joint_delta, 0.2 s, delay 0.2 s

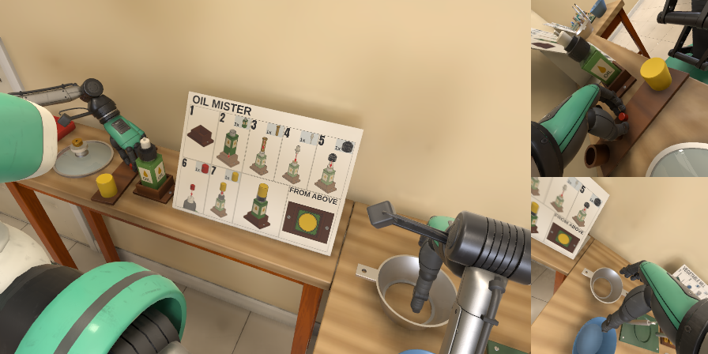R joints -23 68 75 113 85 -98 1, 352 -510 246, 0 0 -100, 100 0 0, 96, tips 15 -12 123, 21 106 124, 4 106 125, -13 107 122, -28 104 102. L joints 93 56 -94 78 126 -73 -86, 528 247 25, 5 -1 -100, 16 99 -1, 20, tips 15 -28 125, 23 -65 125, 7 -62 126, -10 -40 66, -22 -39 59. Torso joints 230. Base. Camera -27 -414 705, 67 30 -68, 43 -90 3

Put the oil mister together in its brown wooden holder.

L500500500500500500500480t500492500i500508500m500510500r500500500l500500500 B500500500
